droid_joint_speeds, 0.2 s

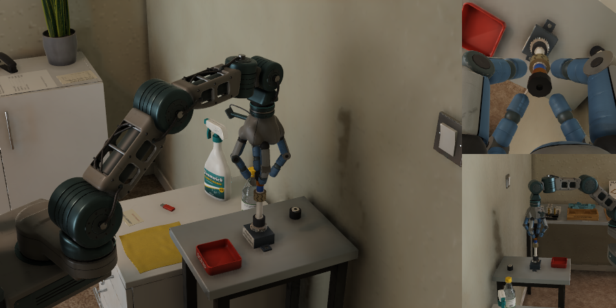R joints 90 -88 42 55 1 83 33, 552 -185 207, 0 0 -100, 81 -59 0, 45, tips 0 -32 158, 32 0 157, 0 32 157, -32 0 157. Torso joints 550. Base. Camera -509 -1151 1028, 62 63 -47, 71 -70 1

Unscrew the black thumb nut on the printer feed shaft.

[-0.05, 0.06, -0.04, 0.07, -0.06, -0.03, 2.12, 0.72, 0.000, 0.000, 0.000, 0.000, 0.000, 0.000, 0.000, 0.000, 0.000, 0.000, 0.000, 0.000, -0.009, 0.000, 0.000, 0.00]
